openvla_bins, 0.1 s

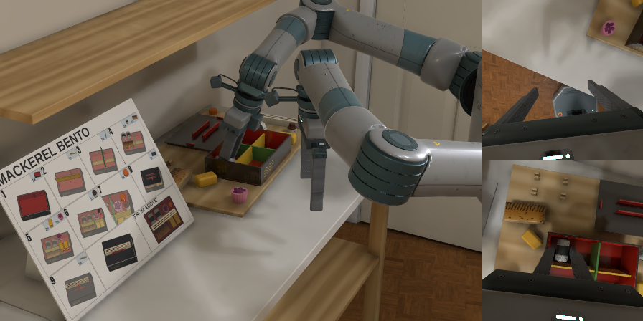R -38 5 1902, -30 79 53, 39 -41 83, 38. L 143 56 1599, 0 90 44, -7 -44 90, 128. Base. Camera 880, 0 -90 -44

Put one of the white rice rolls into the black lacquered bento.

128 127 127 128 128 128 87 128 128 128 128 128 128 255 128 128 128
